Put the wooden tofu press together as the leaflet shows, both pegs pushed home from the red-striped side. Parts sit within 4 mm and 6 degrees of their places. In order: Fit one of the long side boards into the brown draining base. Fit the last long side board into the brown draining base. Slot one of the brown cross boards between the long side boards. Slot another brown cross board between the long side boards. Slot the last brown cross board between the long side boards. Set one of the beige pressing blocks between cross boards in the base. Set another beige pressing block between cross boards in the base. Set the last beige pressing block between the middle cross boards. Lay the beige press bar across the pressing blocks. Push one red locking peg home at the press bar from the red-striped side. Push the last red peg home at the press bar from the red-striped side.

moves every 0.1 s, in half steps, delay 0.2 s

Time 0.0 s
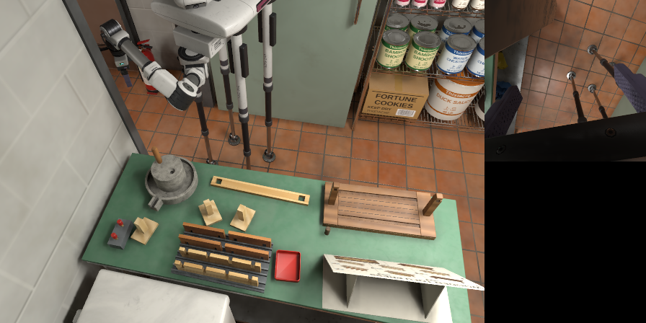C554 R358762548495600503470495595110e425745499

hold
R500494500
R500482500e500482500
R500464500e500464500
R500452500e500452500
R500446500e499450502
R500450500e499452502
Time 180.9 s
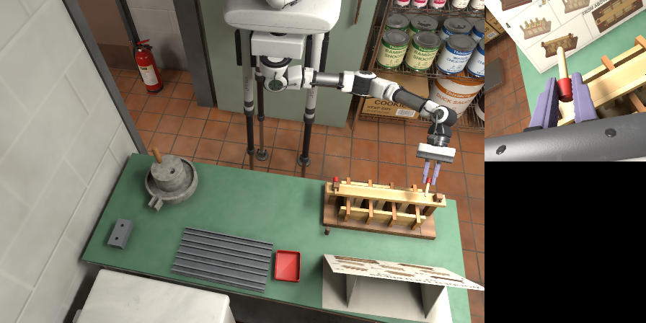C554 R645775420479555419408516536017e605769534

R556552563501474517500e499534549
R538578544501484513500e494546534
R521588523500492507500e494546520
R509576508501496503500
R501550503
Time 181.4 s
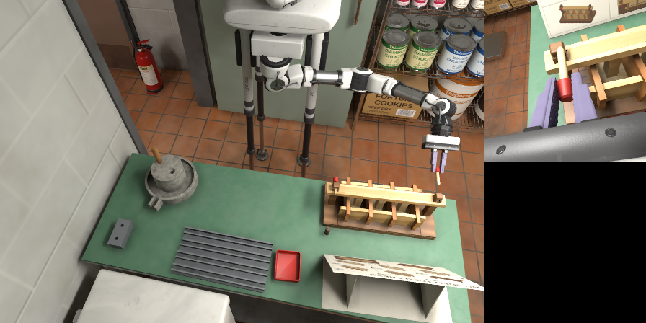C554 R659787435487553416401501516017e605775546

R497524501
R500508500
hold
hold
R502498489499500502500
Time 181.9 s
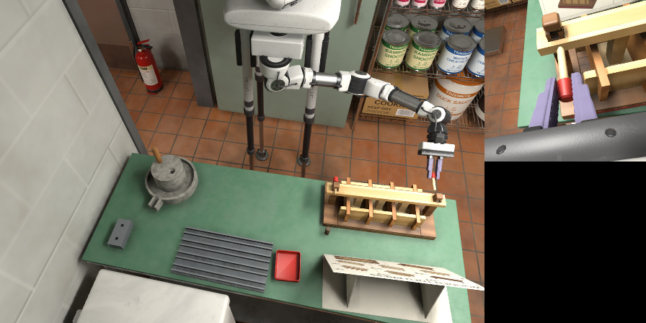C554 R659796436488553416401500514017e604782548

R503496481497500501500
R501498477
R500500481
R499500483
R498498484
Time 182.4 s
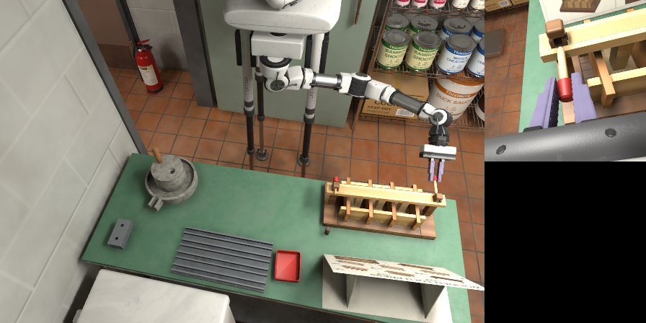C554 R660796432488552416401500515017e605781545

R497498483500498500500
R497500479
R495500471
R495500463
R496500469
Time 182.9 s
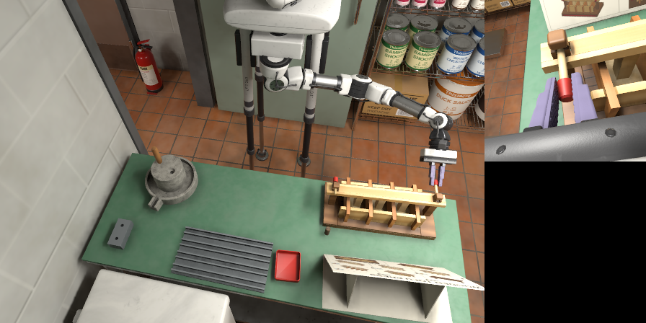C554 R659796427488552415401500514017e605781541

R497500476
R498498484
R497498486
hold
hold
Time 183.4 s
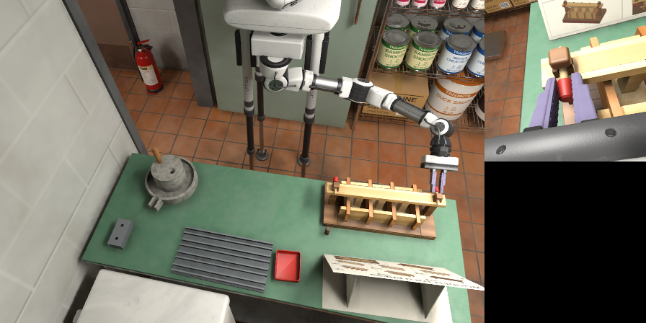C554 R658796420488552416401500514017e604780534

R500500500
hold
R500500500500500500539
hold
hold
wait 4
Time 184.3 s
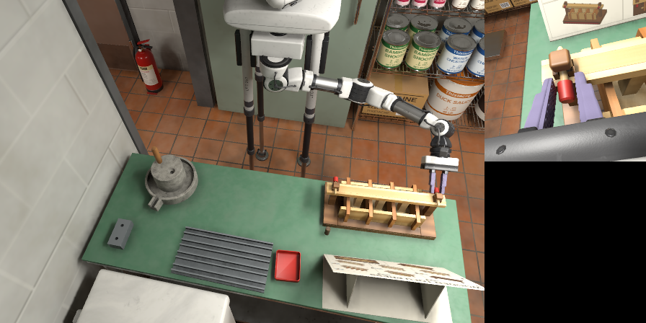C554 R658796420488552416401500514031e604780534

hold
R501498503
R503490517e502490518
R505480532
R508468546
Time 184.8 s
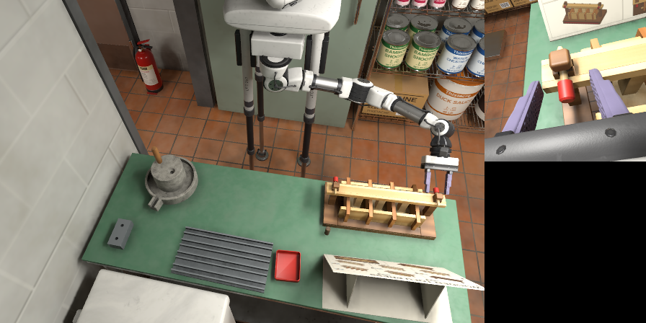C554 R658795421488552416401500514056e605779535

R506460549
R505450547
R507442540
R505450529
R504466519
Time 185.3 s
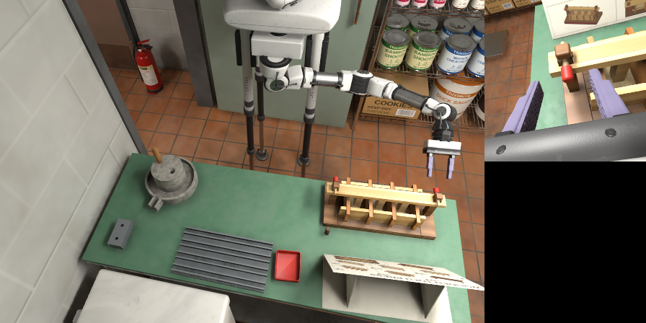C554 R660785432489552415401500514056e605776543

R502482508
hold
hold
hold
hold
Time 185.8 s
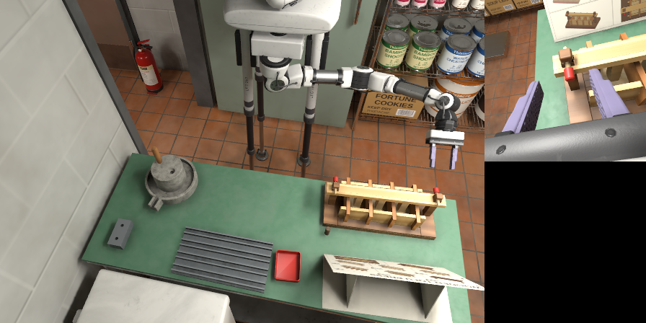C554 R660779436488552415401500514056e606773546

hold
hold
hold
hold
hold
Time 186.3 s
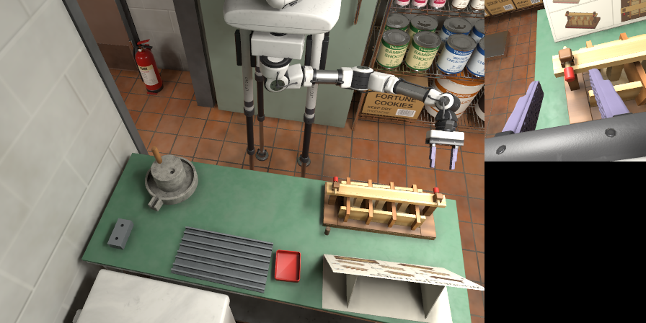C554 R660779436488552416401500514056e606773546

hold
hold
hold
hold
hold
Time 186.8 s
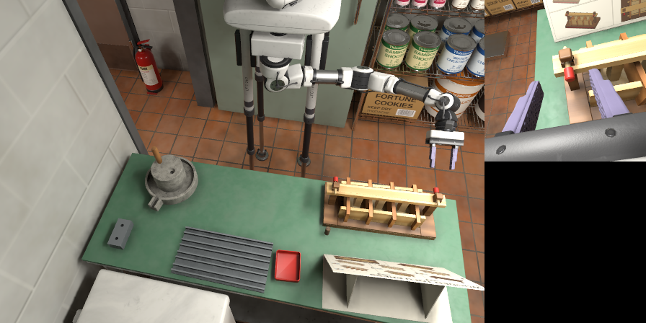C554 R660779436488552416401500514056e606773546

done
